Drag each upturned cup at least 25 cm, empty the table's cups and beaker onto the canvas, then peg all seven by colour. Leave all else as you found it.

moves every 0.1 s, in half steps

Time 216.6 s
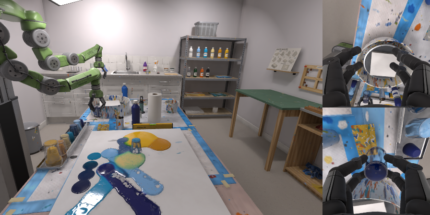C518 R385606554500600500401500487031t519476646i518523646m482524646r482475646e342552492 L356565670500600500592500540061t518539647i518462647m482462647r482539647e323520602

R422504488
R404506486
R398508486
R403510488
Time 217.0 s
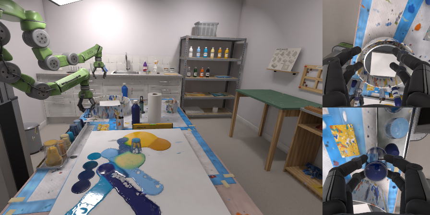C518 R366607552500600500401500487031t519476646i518523646m482524646r482475646e332557485 L356564669500600500592500540061t518539647i518462647m482462647r482539647e323520602

R413516489m500488497r500513496
R435526493
R458540493
R479550495
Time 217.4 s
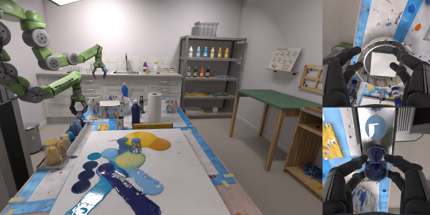C518 R354614551500600500401500487030t519476646i518523646m482524646r482475646e326561480 L356564669500600500592500540061t518539647i518462647m482462647r482539647e324520602

R494554497
R499548499
R499538499
R499524499
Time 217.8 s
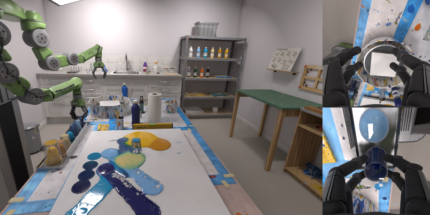C518 R354623551500600500401500487030t519476646i518523646m482524646r482475646e325563479 L356564670500600500592500540061t518539647i518462647m482462647r482539647e324520602

R497514497
R499506496
hold
hold
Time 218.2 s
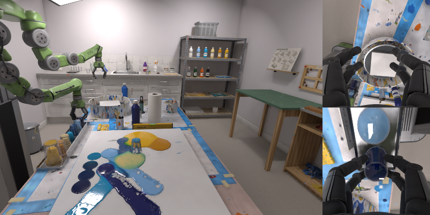C518 R354624551500600500401500487030t519476646i518523646m482524646r482475646e325563479 L356564669500600500592500540061t518539647i518462647m482462647r482539647e324520602

hold
Rt500504499i500494498m500494498r500507498
Rt500501500i500499500m500499500r500501500
Rt500499500i500501500m500501500r500499500
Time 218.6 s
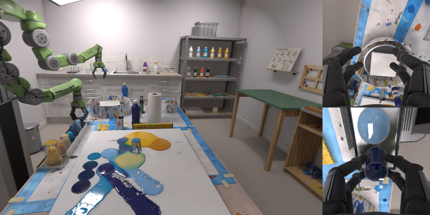C518 R354624551500600500401500487033t519476646i518524647m482525646r482474646e325563479 L356564670500600500592500540061t518539647i518462647m482462647r482539647e324520602

R499496499t500498500i500501500m500501500r500498500
R499482499t500498500i500502500m500502500r500498500
R502464496500502500500t500497500i500502500m500502500r500498500
R512448486501508499500t500491500i500510500m500509500r500491500
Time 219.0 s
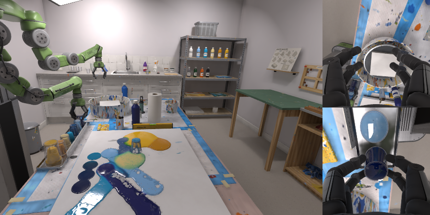C518 R355620550500600500401500488038t519472647i518527647m482528647r482472646e325563479 L356564670500600500592500540061t518539647i518462647m482462647r482539647e324520602

R527442474501516499500t500488500i500513500m500512500r500488500
R555456450502530496500r500491500
R578476431503540494500r500495500
R591488419503548494500
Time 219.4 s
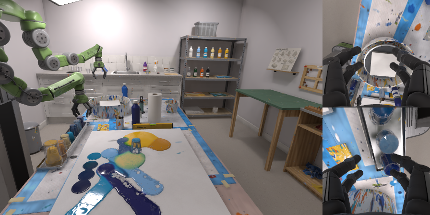C518 R367612540503600502401503510061t519462646i518538647m482538646r482462646e326563474 L356564669500600500592500540061t518539647i518462647m482462647r482539647e324520602

R594488416503550494500
R594490416503550494500
R594490419503550494500
R594490419502552493500
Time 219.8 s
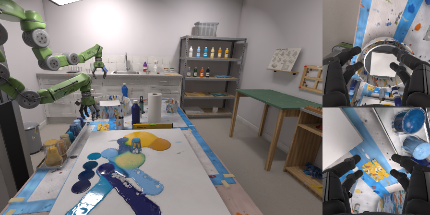C518 R387610523507600503411505545061t519461646i518539647m482539646r482461646e329564468 L356564669500600500592500540061t518539647i518462647m482462647r482539647e324520602

R594488419503552492500
R592490417503550492500
R592490417504548493500
R594488419503550494500
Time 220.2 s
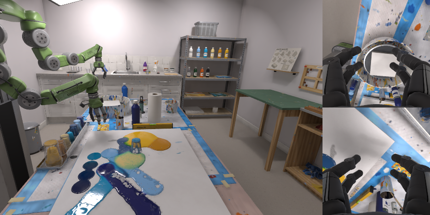C518 R407608507512599503432506573062t519461646i518539647m482539646r482461646e334564465 L356564669500600500592500540061t518539647i518462647m482462647r482539647e324520602

R594488419502550493500
R594488419503550492500
R594488419503550492500
R591488419504550493500
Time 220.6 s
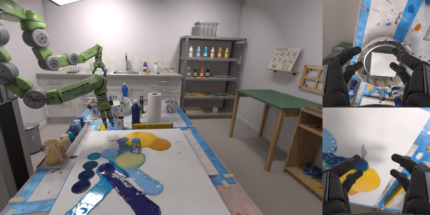C518 R426606490517599500463506593062t519461646i518539647m482539646r482461646e344561464 L356564670500600500592500540061t518539647i518462647m482462647r482539647e323520602

R594488419504550493500
R592488420503550494500
R592488420502550493500
R592488420503550492500
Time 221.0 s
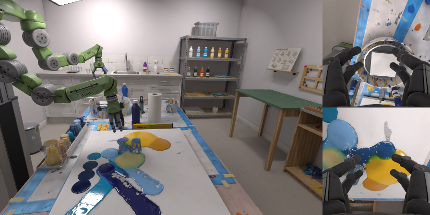C518 R446604474520598496498505600062t519461646i518539647m482539646r482461646e357556462 L356564669500600500592500540061t518539647i518462647m482462647r482539647e323520602

R592488420504548493500
R590486423504548493500
R584488428503544492500
R562490446502534493500
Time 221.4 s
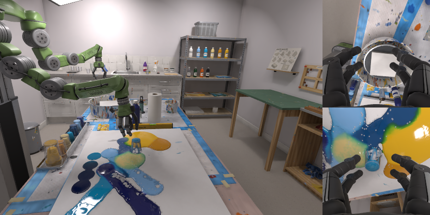C518 R464602458522597492530501595062t519461646i518539647m482539646r482461646e372547458 L356564669500600500592500540061t518539647i518462647m482462647r482539647e323520602

R538492464502522496500
R517496483
hold
hold
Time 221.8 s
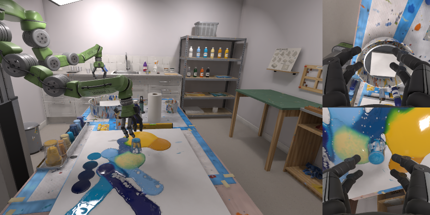C518 R468601455522597491537500593062t519461646i518539647m482539646r482461646e377543456 L356564669500600500592500540061t518539647i518462647m482462647r482539647e323520602

hold
hold
hold
R500506497t500505500i500495500m500495500r500505500
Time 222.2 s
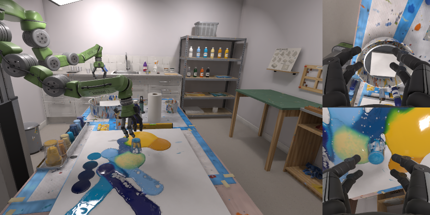C518 R468601456522597491536500593061t519461646i518539647m482539646r482461646e377543456 L356564669500600500592500540061t518539647i518462647m482462647r482539647e323520602

R502516496500502500500
R503530494t500501500i500499500m500499500r500501500
R506544494t500504499i500494499m500494499r500506499
R506552494t500501500i500498500m500498500r500502500
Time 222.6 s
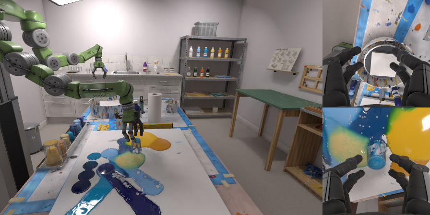C518 R469609455522597491537501593051t519466646i518534646m482534646r482467646e378542456 L356564669500600500592500540061t518539647i518462647m482462647r482539647e323520602

R507550496501500499500t500504500i500495500m500495500r500505500
R504538496t500500501i500501500m500501500r500499500
R502522496i500501500m500501500r500499500
R500508497
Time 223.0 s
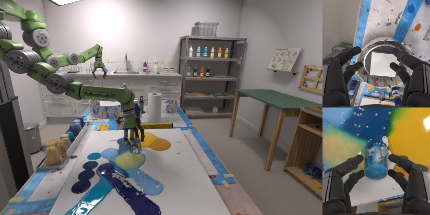C518 R471616454522597491537500593050t519467647i518533646m482533646r482467646e381540456 L356564669500600500592500540061t518539647i518462647m482462647r482539647e323520602

hold
hold
hold
Rt500506499i500495500m500496500r500504500
